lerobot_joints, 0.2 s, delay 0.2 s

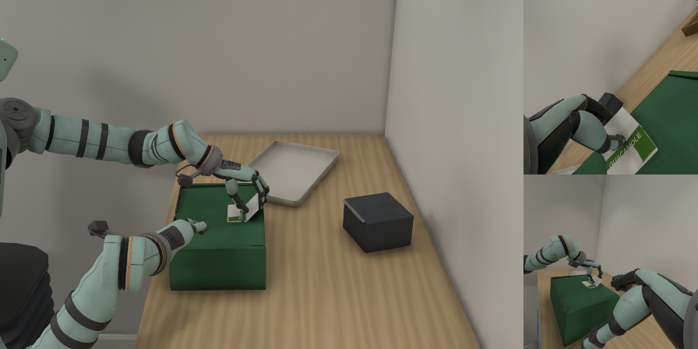R joints 50 33 11 103 120 -104 45, 528 -154 1034, -18 72 -68, 77 53 36, 81, tips 13 -11 103, 18 89 104, 3 90 105. L joints 75 37 -39 100 59 -111 94, 645 98 972, 30 2 -95, -95 -5 -30, 17, tips 13 -24 105, 18 -53 106, 3 -53 105. Torso joints 169. Base. Camera 724 -1119 1627, -4 90 -43, 100 5 0
{"right_j1.pos": 50.5, "right_j2.pos": 32.9, "right_j3.pos": 10.9, "right_j4.pos": 103.2, "right_j5.pos": 120.2, "right_j6.pos": -103.6, "right_j7.pos": 45.2, "right_grip.pos": 100, "right_thumb_x.pos": 13.1, "right_thumb_y.pos": -10.5, "right_thumb_z.pos": 103.1, "right_index_x.pos": 17.8, "right_index_y.pos": 89.2, "right_index_z.pos": 104.2, "right_middle_x.pos": 2.9, "right_middle_y.pos": 89.6, "right_middle_z.pos": 105.0, "left_j1.pos": 74.8, "left_j2.pos": 36.8, "left_j3.pos": -39.0, "left_j4.pos": 100.1, "left_j5.pos": 58.6, "left_j6.pos": -110.5, "left_j7.pos": 93.7, "left_grip.pos": 21, "left_thumb_x.pos": 12.8, "left_thumb_y.pos": -24.0, "left_thumb_z.pos": 104.6, "left_index_x.pos": 17.8, "left_index_y.pos": -53.4, "left_index_z.pos": 105.5, "left_middle_x.pos": 3.2, "left_middle_y.pos": -53.4, "left_middle_z.pos": 105.2, "t1.pos": 169.1, "forward.pos": 0.0, "left.pos": 0.0, "turn_left.pos": 0.0}

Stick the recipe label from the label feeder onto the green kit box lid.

{"right_j1.pos": 50.6, "right_j2.pos": 32.8, "right_j3.pos": 10.9, "right_j4.pos": 103.0, "right_j5.pos": 120.2, "right_j6.pos": -103.6, "right_j7.pos": 45.1, "right_grip.pos": 100, "right_thumb_x.pos": 13.0, "right_thumb_y.pos": -11.7, "right_thumb_z.pos": 103.2, "right_index_x.pos": 17.7, "right_index_y.pos": 89.0, "right_index_z.pos": 104.8, "right_middle_x.pos": 2.8, "right_middle_y.pos": 89.6, "right_middle_z.pos": 105.4, "left_j1.pos": 74.5, "left_j2.pos": 36.8, "left_j3.pos": -39.2, "left_j4.pos": 100.4, "left_j5.pos": 58.1, "left_j6.pos": -110.4, "left_j7.pos": 93.9, "left_grip.pos": 19, "left_thumb_x.pos": 12.0, "left_thumb_y.pos": -25.7, "left_thumb_z.pos": 104.6, "left_index_x.pos": 17.8, "left_index_y.pos": -52.7, "left_index_z.pos": 105.3, "left_middle_x.pos": 3.2, "left_middle_y.pos": -53.6, "left_middle_z.pos": 105.3, "t1.pos": 168.8, "forward.pos": 0.1, "left.pos": 0.0, "turn_left.pos": 0.0}
